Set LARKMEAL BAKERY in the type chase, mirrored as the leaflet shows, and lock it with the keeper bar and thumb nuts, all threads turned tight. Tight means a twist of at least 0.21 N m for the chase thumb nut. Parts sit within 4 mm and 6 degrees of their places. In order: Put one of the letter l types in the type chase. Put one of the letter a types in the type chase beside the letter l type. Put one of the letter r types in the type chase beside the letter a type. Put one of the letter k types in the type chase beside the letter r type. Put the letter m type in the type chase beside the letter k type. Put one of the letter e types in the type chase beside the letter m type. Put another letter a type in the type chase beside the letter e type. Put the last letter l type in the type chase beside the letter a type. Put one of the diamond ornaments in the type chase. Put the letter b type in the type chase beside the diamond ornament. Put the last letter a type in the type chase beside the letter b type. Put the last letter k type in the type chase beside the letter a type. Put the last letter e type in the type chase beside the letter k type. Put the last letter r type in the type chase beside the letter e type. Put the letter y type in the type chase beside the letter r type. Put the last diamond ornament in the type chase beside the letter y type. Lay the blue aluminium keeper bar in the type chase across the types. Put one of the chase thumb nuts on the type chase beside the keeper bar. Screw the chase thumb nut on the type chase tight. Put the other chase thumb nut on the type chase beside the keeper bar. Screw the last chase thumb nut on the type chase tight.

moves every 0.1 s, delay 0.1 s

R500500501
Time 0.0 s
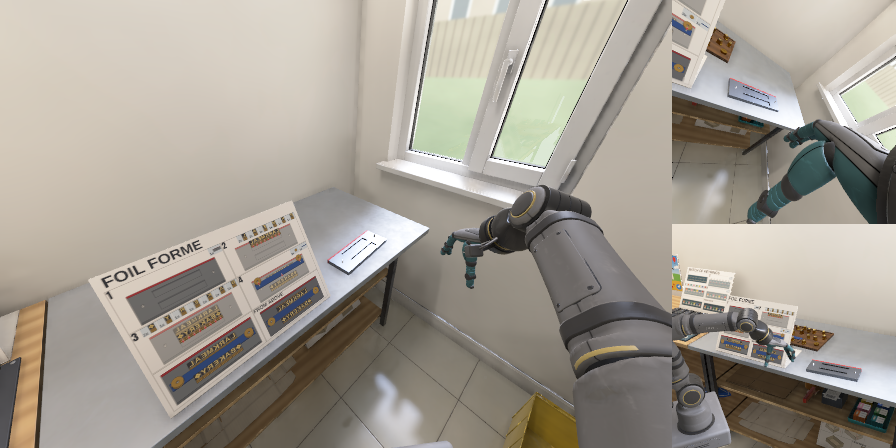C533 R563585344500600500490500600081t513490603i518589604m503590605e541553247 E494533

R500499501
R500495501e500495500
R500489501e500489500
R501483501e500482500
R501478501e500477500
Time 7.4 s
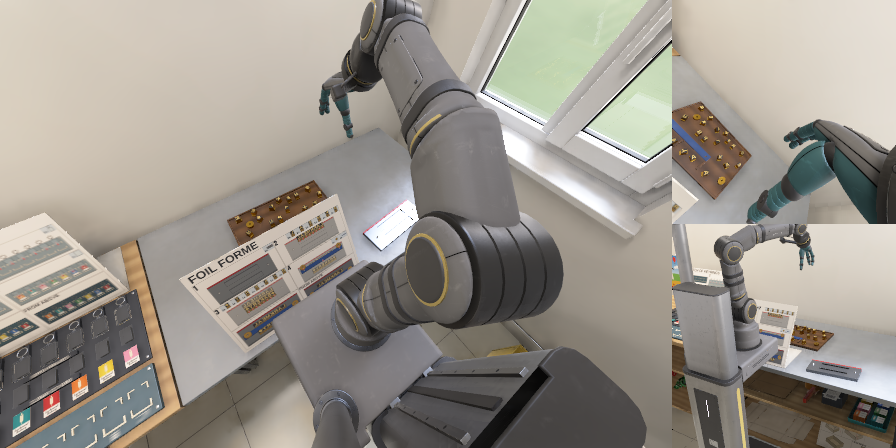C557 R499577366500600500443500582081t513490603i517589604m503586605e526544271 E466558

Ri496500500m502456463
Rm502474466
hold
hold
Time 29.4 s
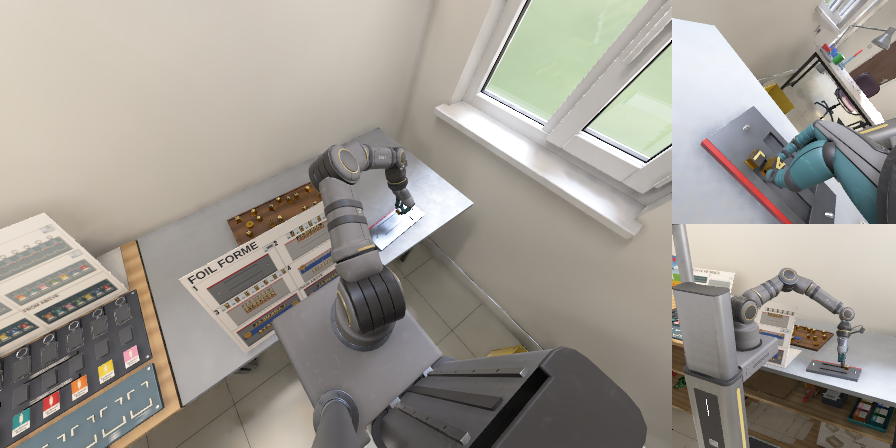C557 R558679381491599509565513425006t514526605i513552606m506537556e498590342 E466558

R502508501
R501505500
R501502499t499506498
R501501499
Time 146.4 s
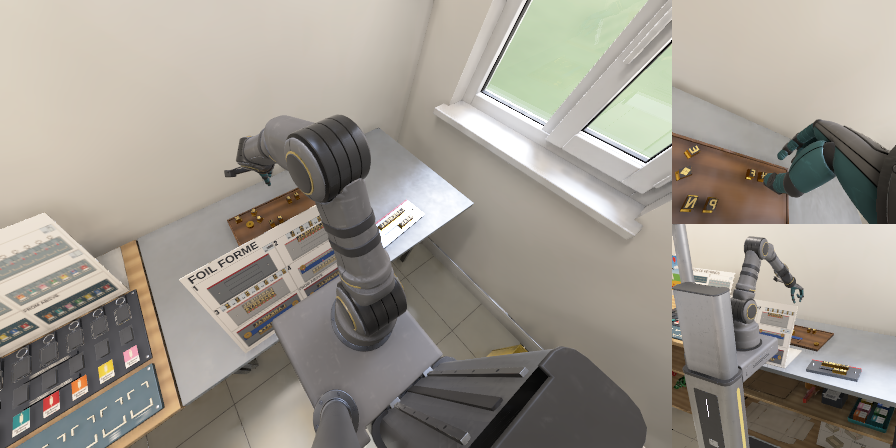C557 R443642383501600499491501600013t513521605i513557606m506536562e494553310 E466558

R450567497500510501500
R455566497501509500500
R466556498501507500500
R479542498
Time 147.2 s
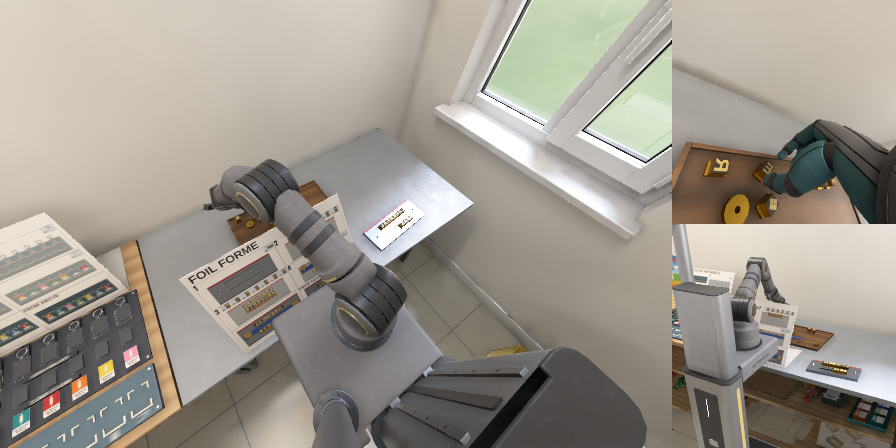C557 R419675381500600500505500600013t513521605i513557606m506536562e470578318 E466558

hold
hold
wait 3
R502499500
hold
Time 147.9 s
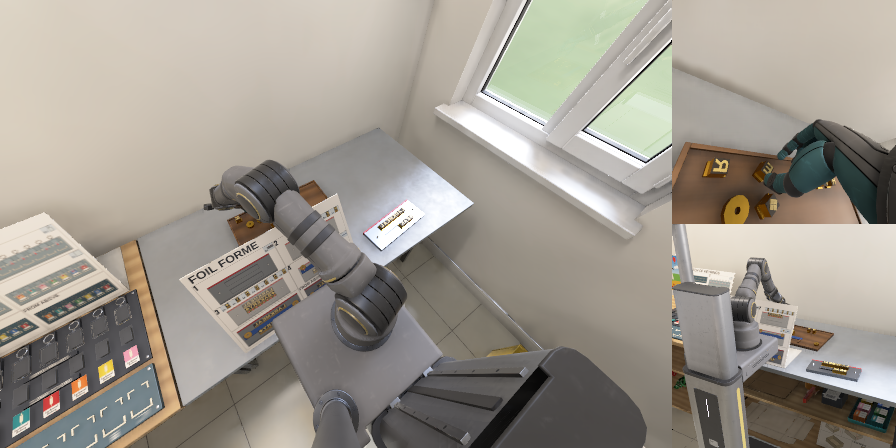C557 R419675381500600500506500600013t513521605i513557606m506536562e469579318 E466558

hold
hold
R501503502
R501507503
R502514504500500501500
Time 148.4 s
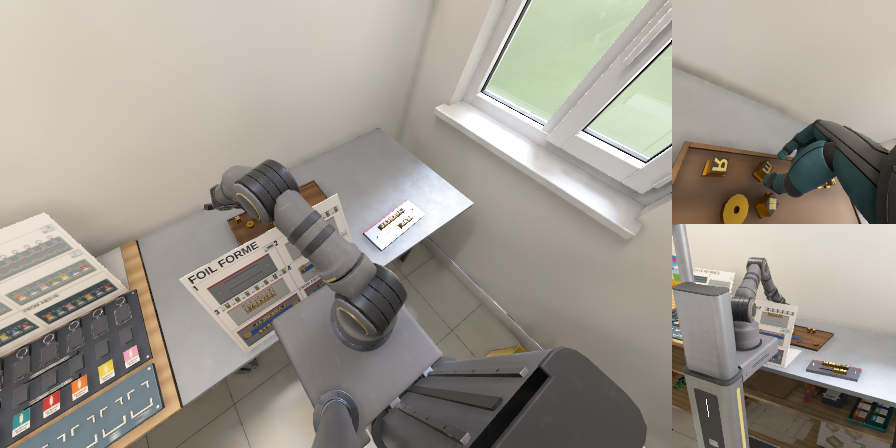C557 R420676381500600500506500600013t513521605i513557606m506536562e469579318 E466558

R502519504501500501500e497512505
R502519503
R502515502
R501508501
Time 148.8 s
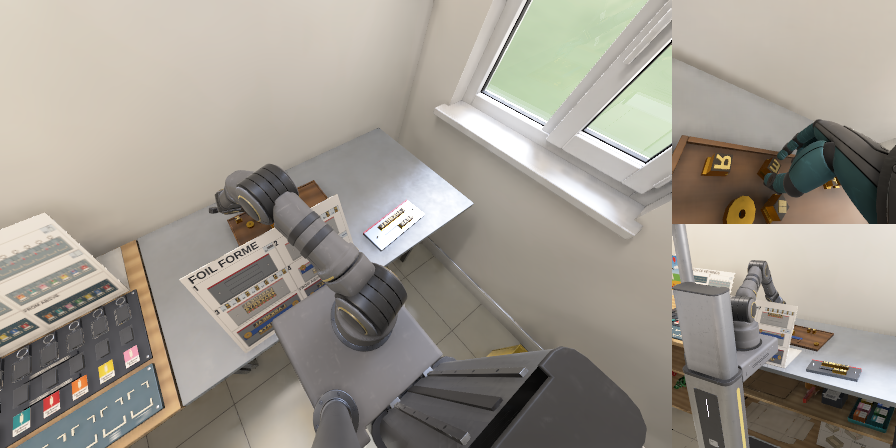C557 R420682382500600500506500600013t513521605i513557606m506536562e468582320 E466558

hold
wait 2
Rt499505500i500494500
hold
Rt499505500i500493500
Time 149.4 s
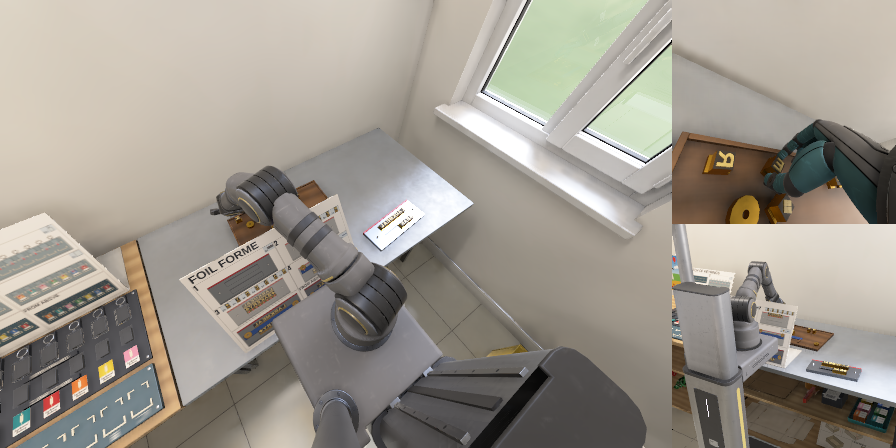C557 R420683383500600501506500600012t513522605i513557606m506536562e468584320 E466558

Rt500505500i501493500
Rt500502499i500496499
Rt501505498i501494497m500500499
Ri501494497m500500497
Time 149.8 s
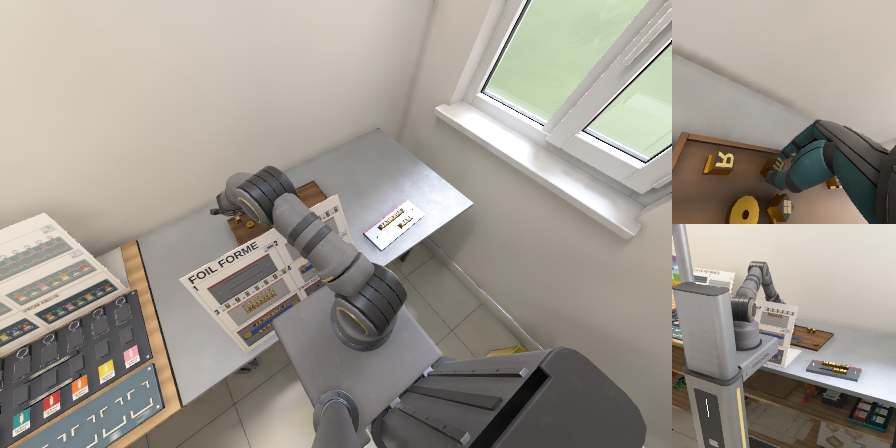C557 R420683383500600501506499600006t512525605i513551607m506536562e468584320 E466558

Rt501509498i501493498
R501493500t501508499m500500497
R501484500m500500498
R506467501500499500500
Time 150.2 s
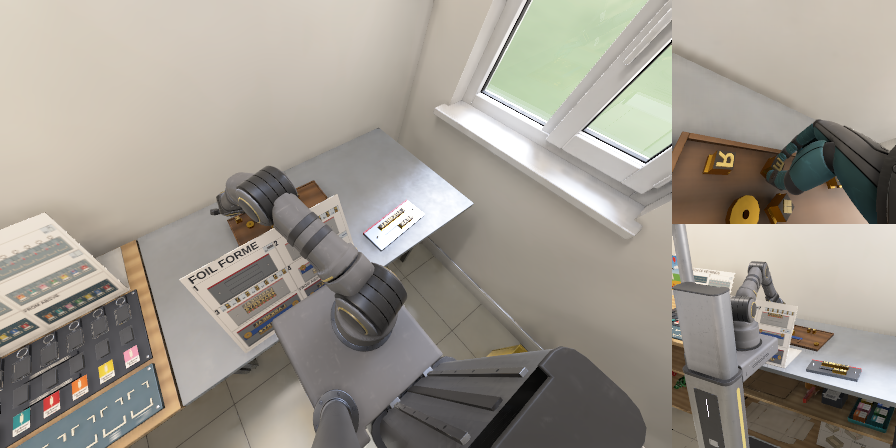C557 R420683382500600501506500600006t513526604i513551606m506536559e468584320 E466558

R515449503500498500500
R527434505500496500500
R537428506501494500500t500507498i501492498m500500499
R546429507501493500500
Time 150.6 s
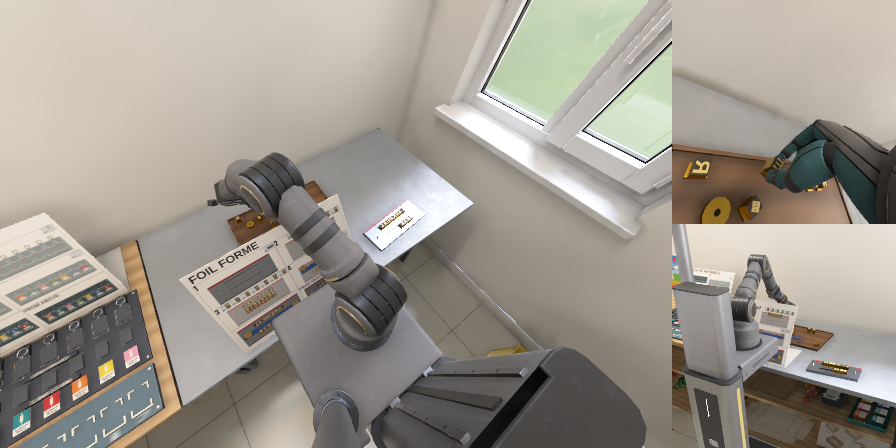C557 R424669383499600501504499600006t513526605i513551606m506537558e474573318 E466558

R551431507501493499500
R554433506501492499500
R556434505501491499500
R559437505501490500500
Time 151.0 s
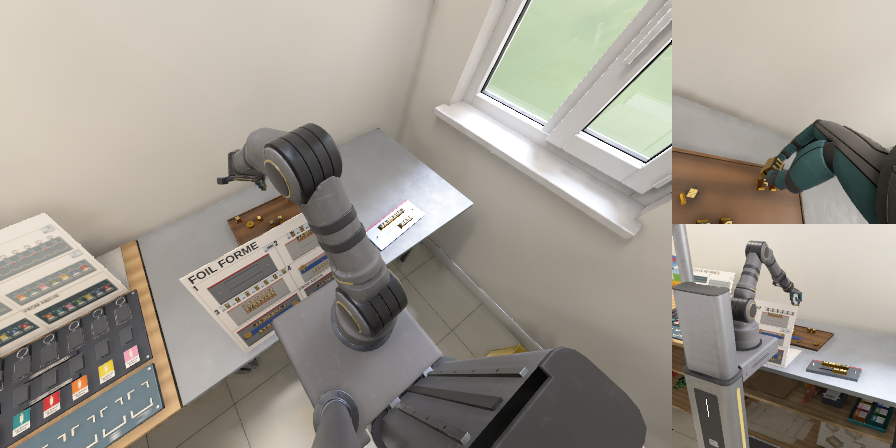C557 R440645386499600503496497600006t512525605i513551606m506537557e490555311 E466558

R562441504501490500500
R566448502502489500500
R570457499502487500500
R572470497502486500500
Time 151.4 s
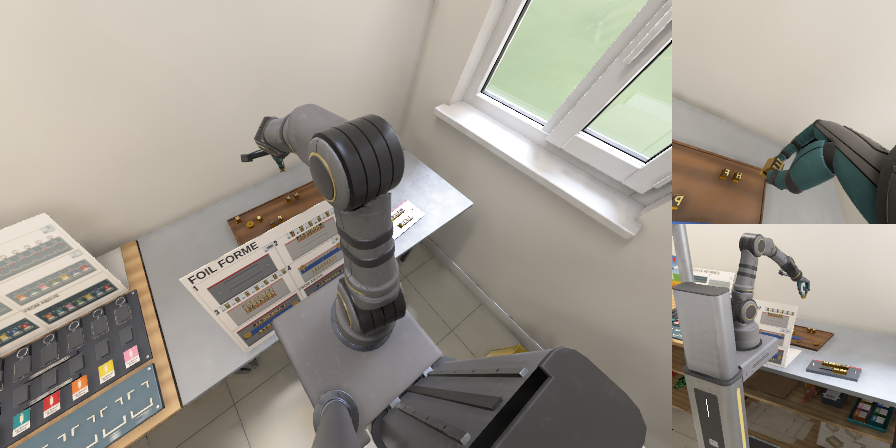C557 R460625387498600504484496599006t512525605i513551606m506537557e506546300 E466558

R573485494502486500500
R571499492502487500500
R571514489503487501500
R570525487503487501500
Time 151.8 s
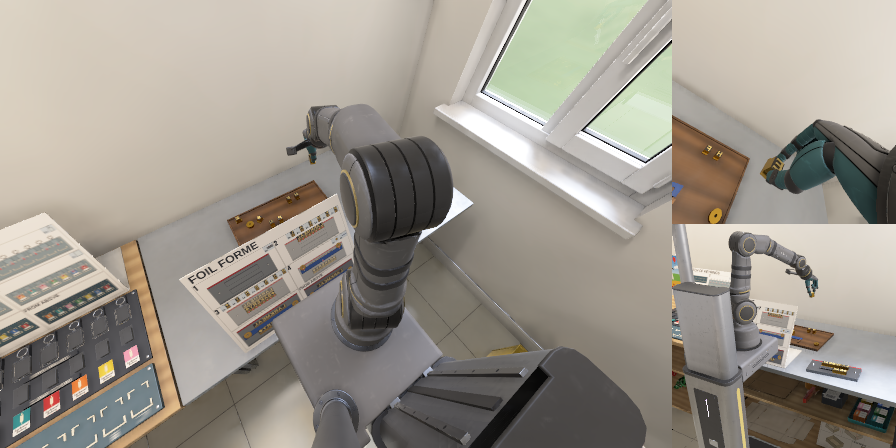C557 R484618385497600506469493595006t512525605i513551606m506537557e513543288 E466558

R570536485503487501500
R569542484502488500500
R567547484502489500500
R566550483502490500500
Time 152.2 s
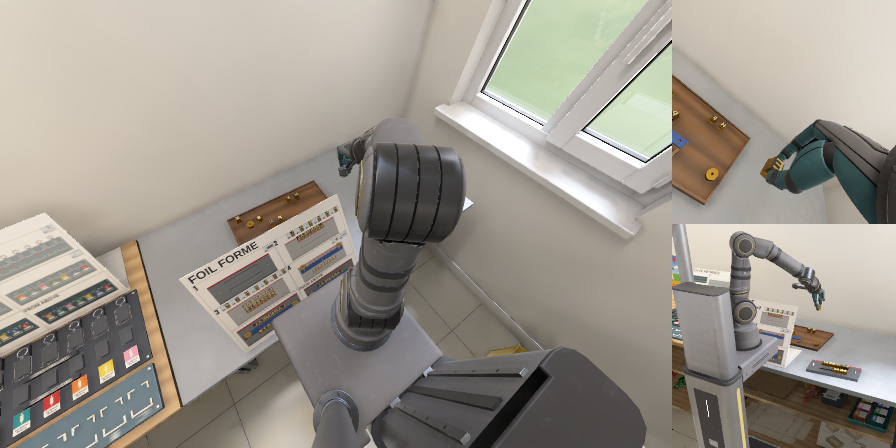C557 R507628380494599509456490589006t512525605i513551606m506537557e516543289 E466558

R564553482502490500500
R562555482501491500500
R560556482501491500500e537525548
R559558481501491500500
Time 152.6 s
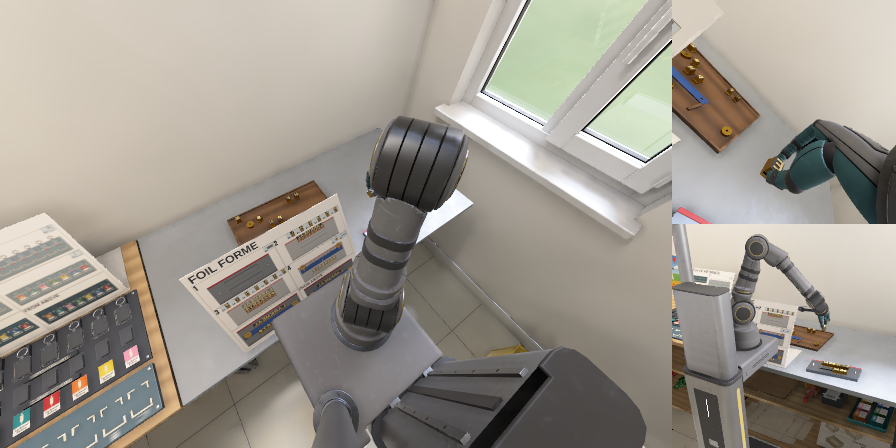C557 R529646374493599510446487583006t512525605i513551606m506537557e522546303 E466558

R557558481501492501500
R554558482501492501500
R541549486501494500500
R527538491
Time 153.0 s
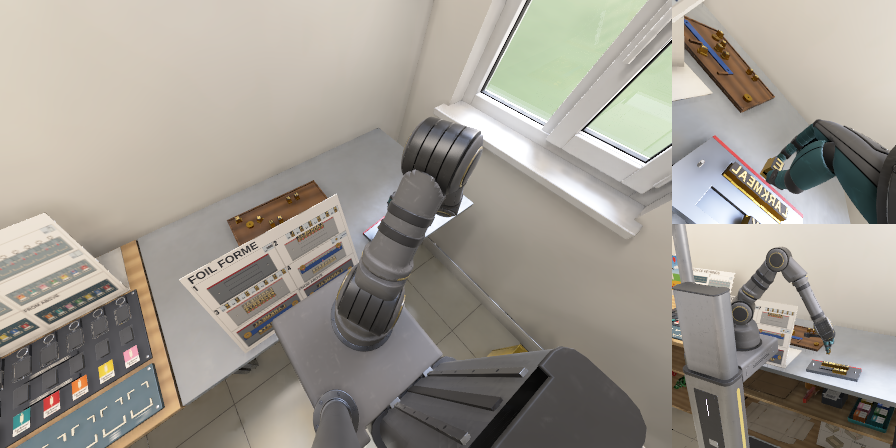C557 R549666368490599510438486577006t512525605i513551606m506537557e537558318 E466558

R513522495
R505511498
R501503500500500500500
hold
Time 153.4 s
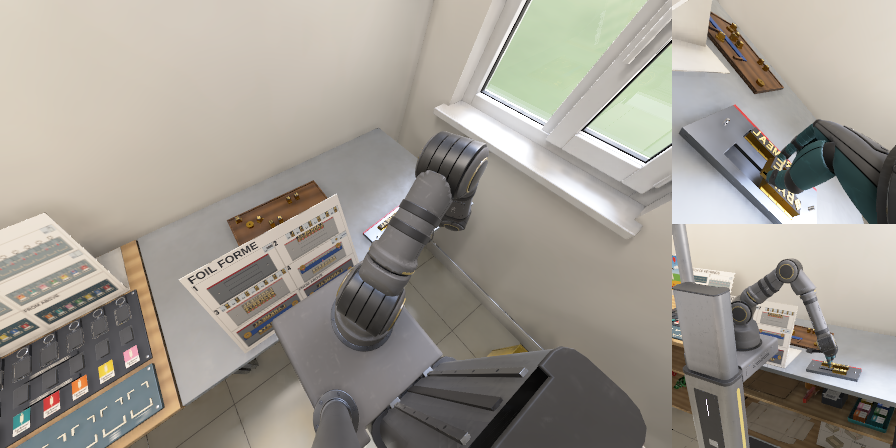C557 R556676365490599511435485575006t512525605i513551606m506537557e544567322 E466558

hold
R498505501
R498510502500501501500
R499514502
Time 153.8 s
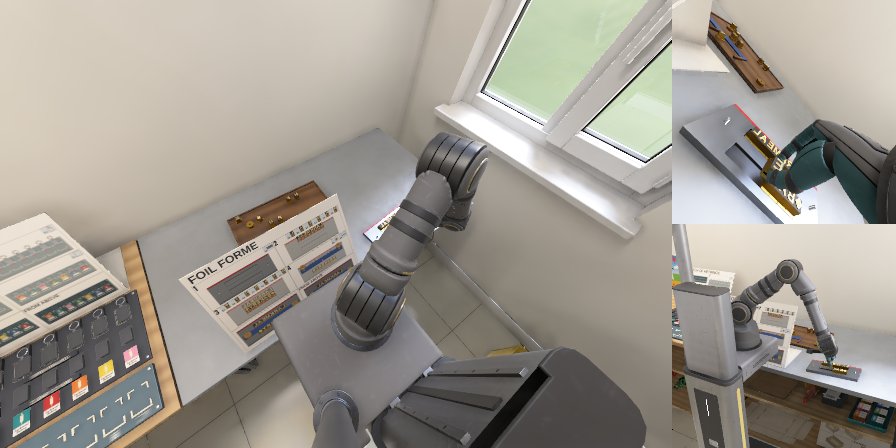C557 R556676366490599511435485575006t512525605i513551606m506537557e545567323 E466558

R500512503
R500509501
R500505501
R501502499
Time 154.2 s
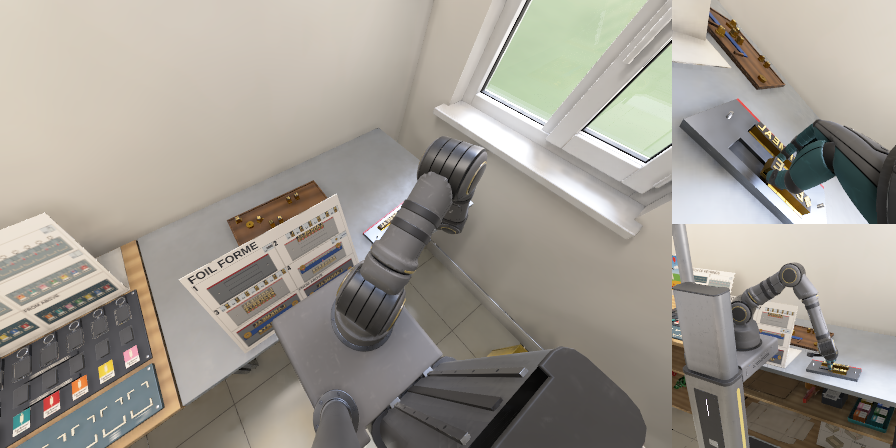C557 R556681366489599511436484575006t512525605i513551606m506537557e546571324 E466558

R501501499499500500500
R500501500496500497500
R498502502492500494500
R498502505491500492500
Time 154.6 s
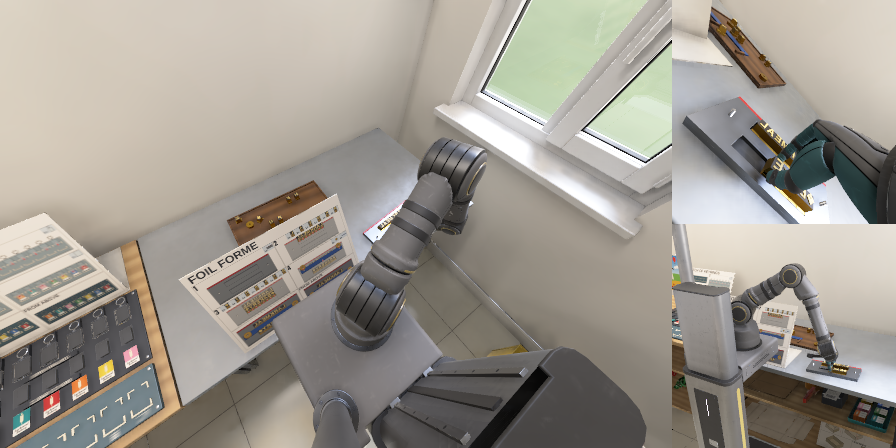C557 R556682366489599510436486576006t512525605i513551606m506537557e546571325 E466558

R499503505492500493500
R500503504
R500503502
hold
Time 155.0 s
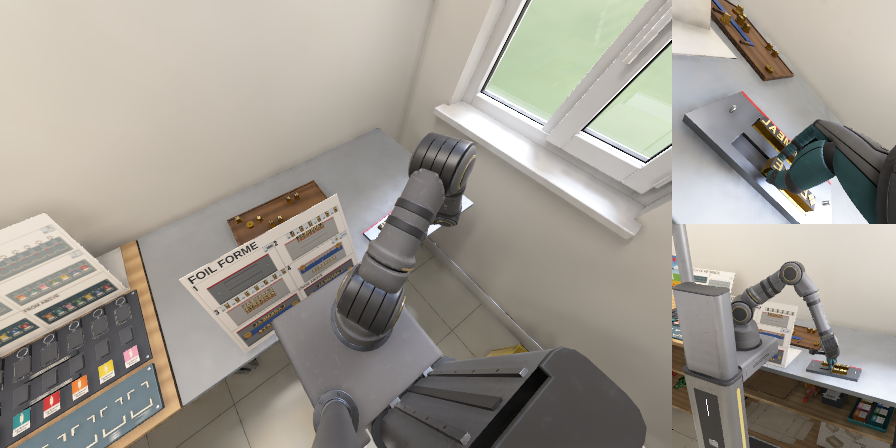C557 R556683367497600501435498576006t513525605i513551606m506537557e542570326 E466558

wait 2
Rt501506499i501495499
R500499500t500502500i500498500
R500498500t500499500i500501500
R499496500t500499500
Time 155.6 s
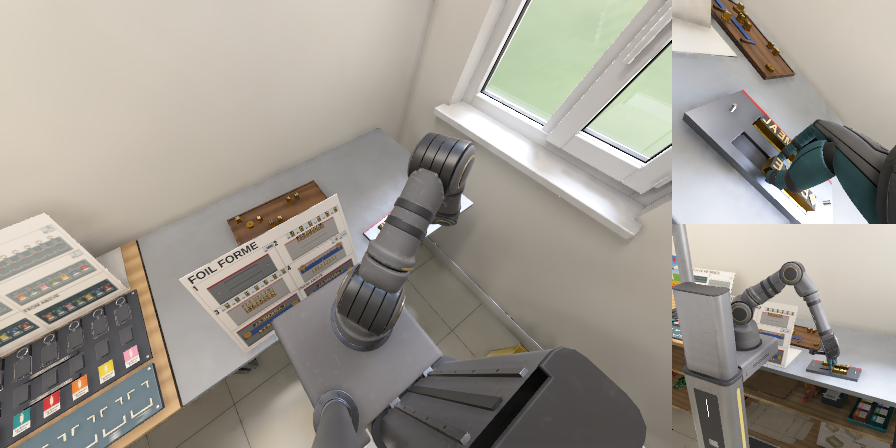C557 R556683367497600500435498576007t513525605i513551606m506537557e542570327 E466558

R499489501t500498499i500502499
R498477502t500497500i500502500
R490458506500501500500t500494500i500507500m500500501
R479441512499502500500t500497500i500505500m500500502
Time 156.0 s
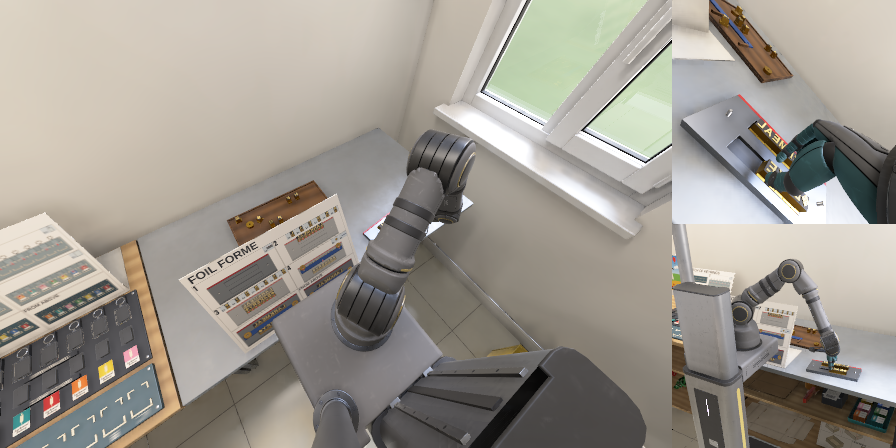C557 R556678367498600501435498576010t513522605i513553606m506537557e541568325 E466558

R467431517499503500500t500499499m499500504
R460428521499503500500t500502499m499500504
R455430522500503500500
R452432522500503500500t500501500m500500502
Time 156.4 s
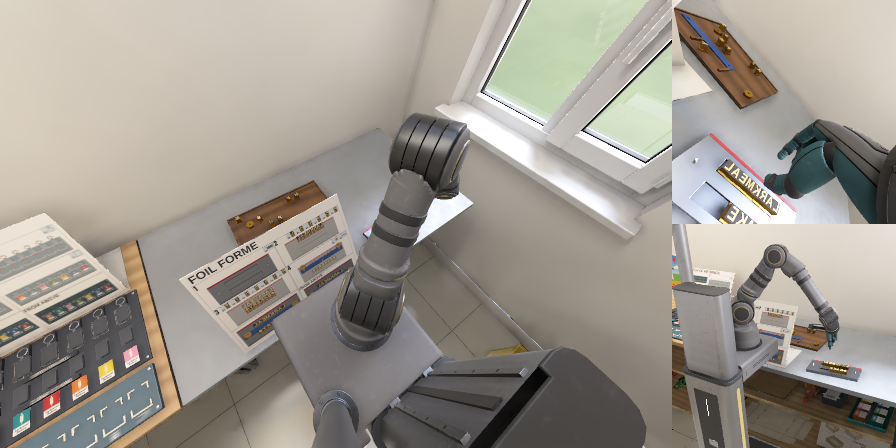C557 R546656373498600500438499579014t513521604i513558606m505536561e530554316 E466558

R447435521500503499500i500499499
R443439520500504499500
R437446519500504500500
R431453518500504500500
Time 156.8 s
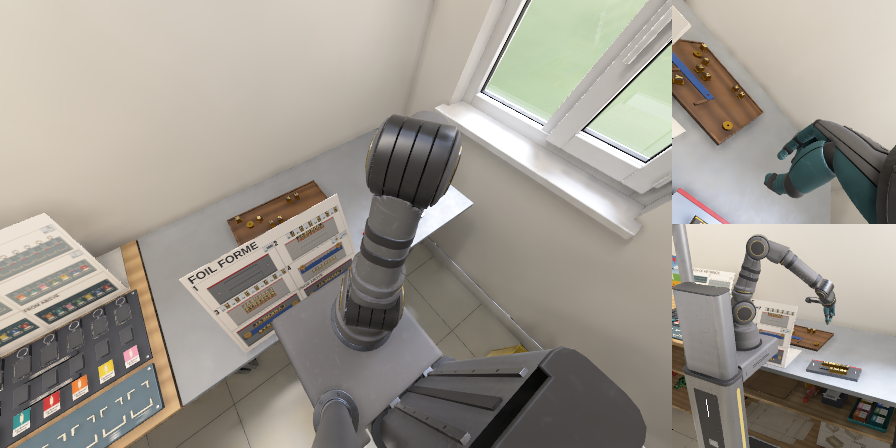C557 R528634379500600500441500581013t513521604i513557605m505536562e520546302 E466558

R424467514499504500500
R419480510499504500500
R416498505
R416510502500503500500
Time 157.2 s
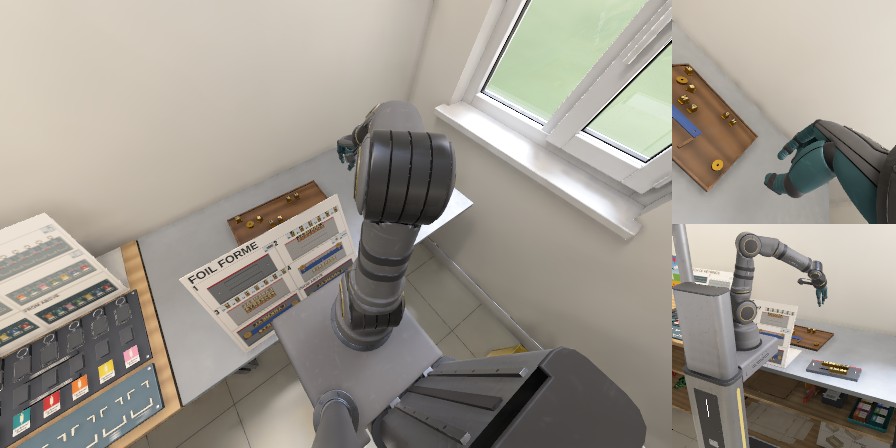C557 R502623384500600499445501584013t513522604i513557605m505536562e515543293 E466558

R417523498
R419529496501502500500
R421535494
R423537493
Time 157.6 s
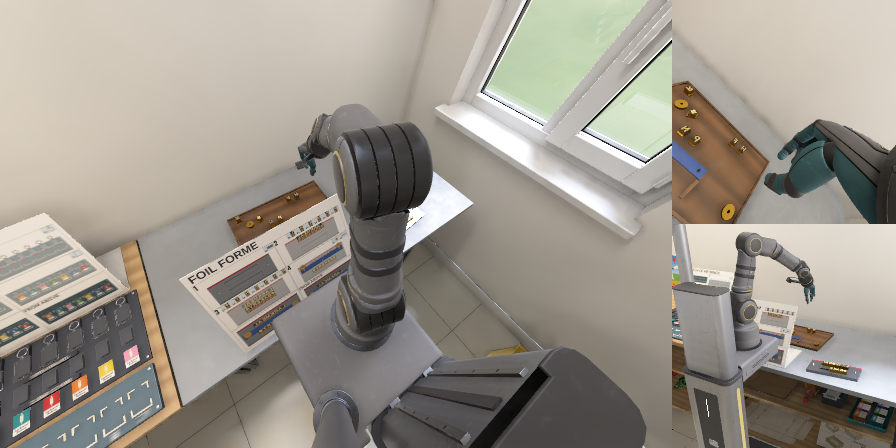C557 R475631383501600499447501585013t513522604i513557605m505536562e510544296 E466558

R424540493500501501500
R425543492
R426545491
R428546491
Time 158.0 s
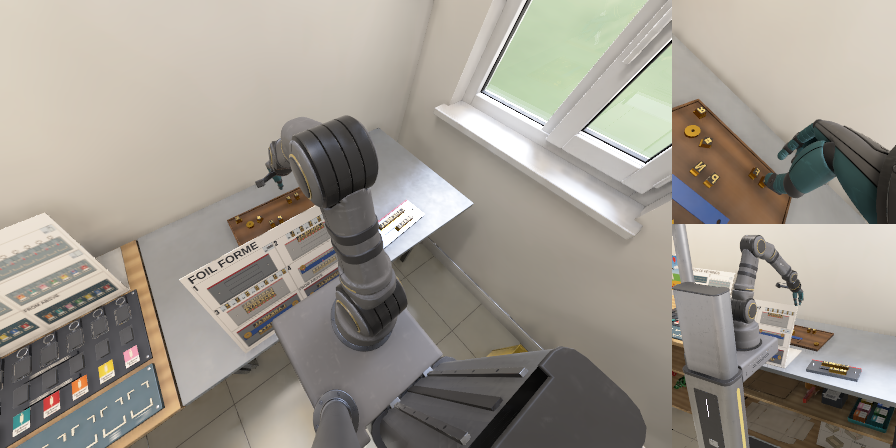C557 R449644380500600499448501585013t513522604i513557605m505536562e498549304 E466558

R429547491
R430548491
R431549491
R436548491
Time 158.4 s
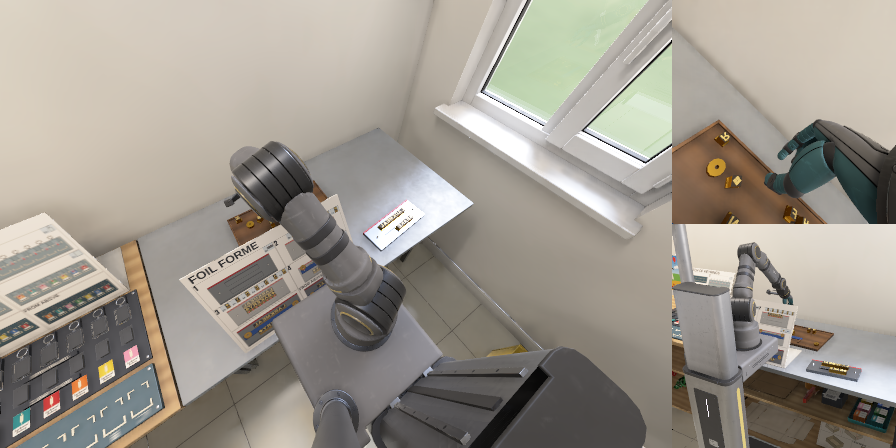C557 R425660377500600499448501585013t513522604i513557605m505536562e478560307 E466558

R451543493
R468534495
R485521499
hold
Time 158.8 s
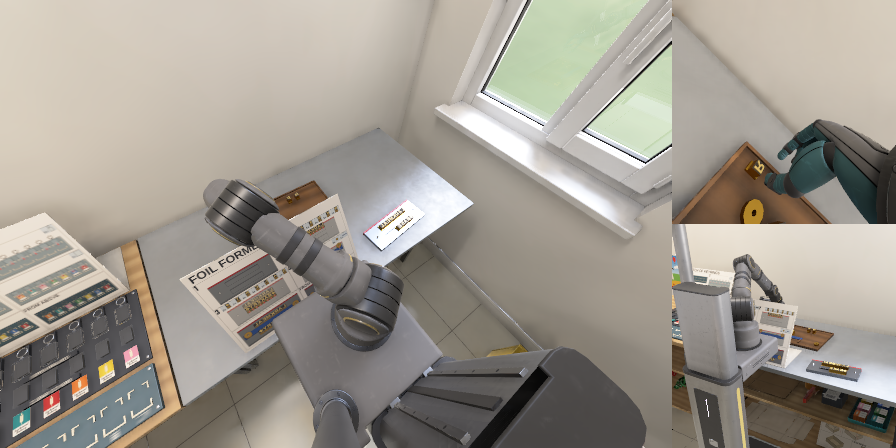C557 R408674374500600499448501585013t513522604i513557605m505536562e463576305 E466558

hold
hold
hold
R501503501
R500507501
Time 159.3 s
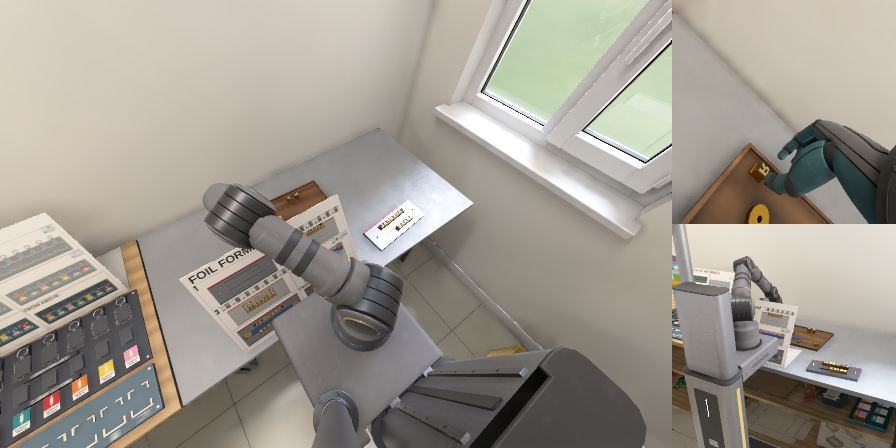C557 R407675374500600500448500585013t513522604i513557605m505536562e461579305 E466558

R499515501
R499520501
R500520501501499500500
R500515501
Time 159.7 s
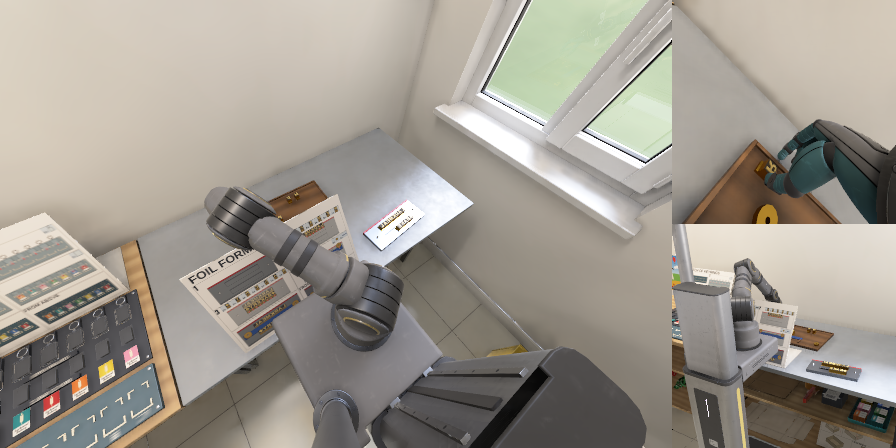C557 R407680374500600499448501585013t513522604i513557605m505536562e460582306 E466558

hold
R501503500
hold
hold
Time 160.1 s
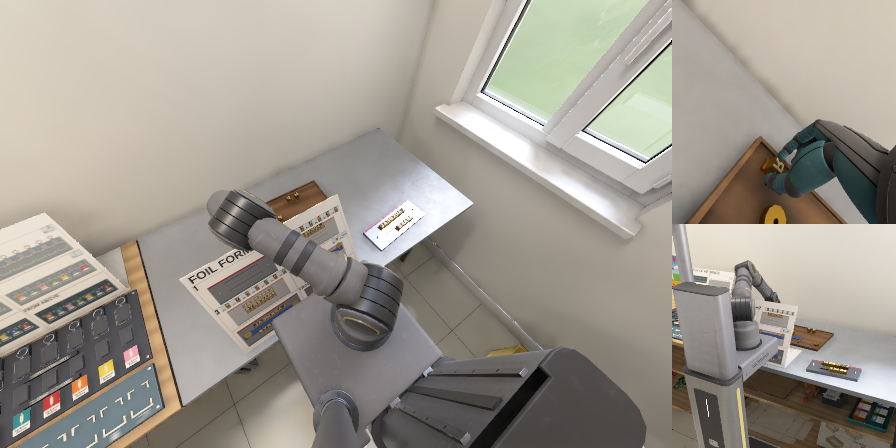C557 R407683374500600501447500585013t513522604i513557605m505536562e459584307 E466558

hold
Rt500502500i500499500
Rt500504500i500497500
hold
Rt500504500i500497500
Rt500503500i500497500
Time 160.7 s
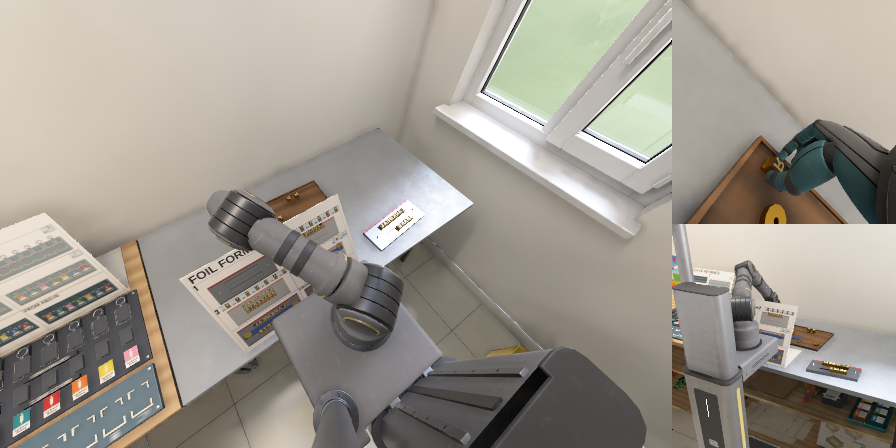C557 R407683374500600501447500585008t513525604i513555605m505536562e459584307 E466558

Rt500504500i500497500
Ri500497500
Rt500501500i500499500
Rt500504499i500497499m500500498
Rm500500497
Rt500505499i500495499
Rm500500497
R500497501
R501488501m500500498
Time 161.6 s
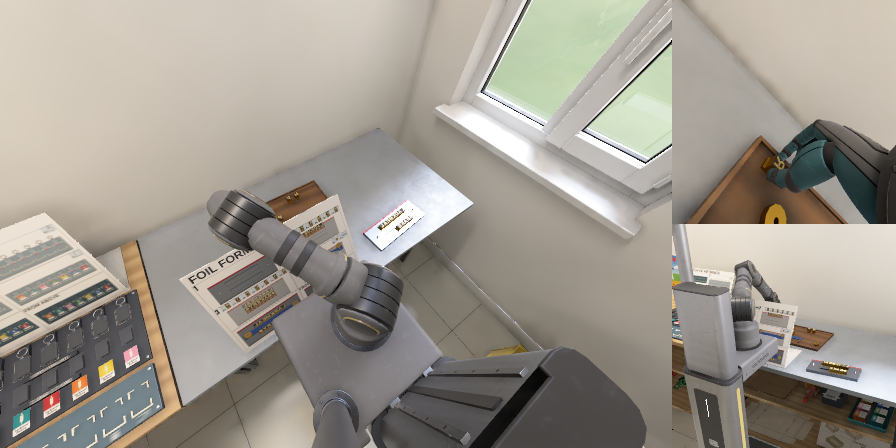C557 R407683374500600501447500585005t513527605i513552605m505536559e459584307 E466558

R501479504499498500500m500500498
R503476521499485500500e526485532
R507478542499470500500e548495564
R522482558500463500500e567505581
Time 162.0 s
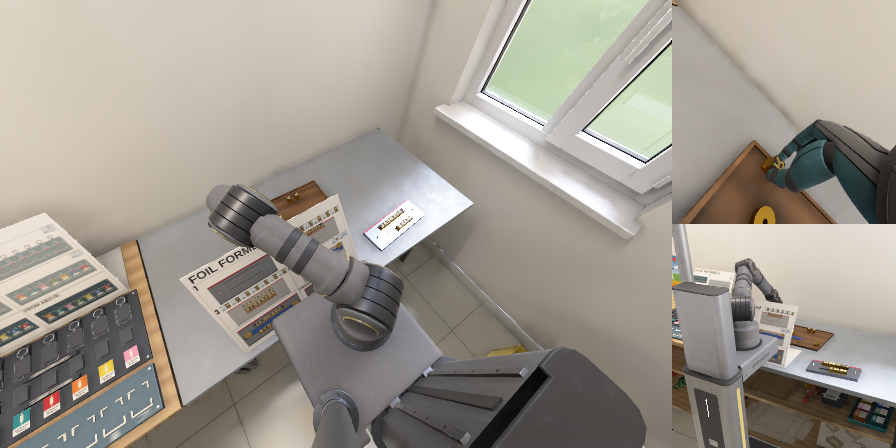C557 R407678376501600500444500583005t513527605i513552605m505537557e462581309 E466558

R540486558500464501500e576511575
R560493536500469502500
R571498509500473502500
R564503490500478502500
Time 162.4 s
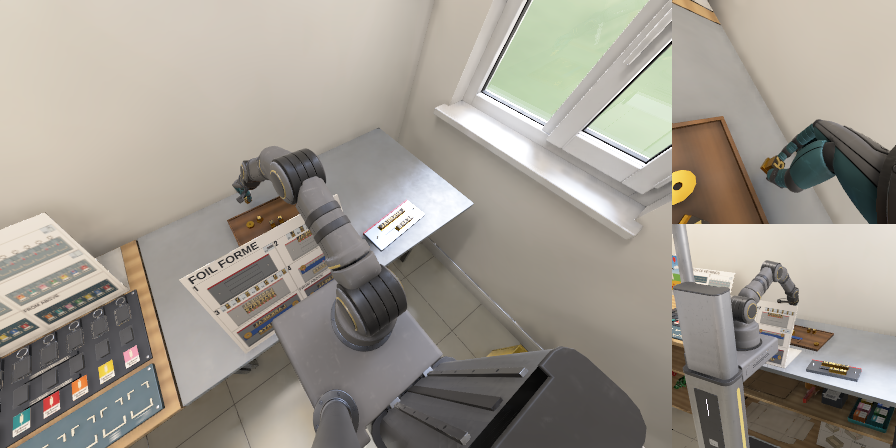C557 R418674392501600500416501554005t513527605i513552605m505537557e484583333 E466558

R547504485500484501500
R526504489499490500500
R512503494
R504501498499498500500
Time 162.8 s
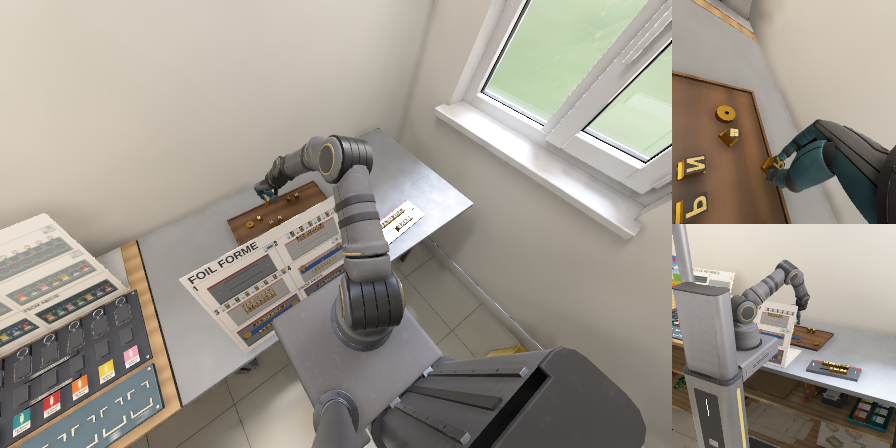C557 R435676390500600501406500535005t513527605i513552605m505537557e504580339 E466558

hold
hold
R500507500
R500514500500500501500
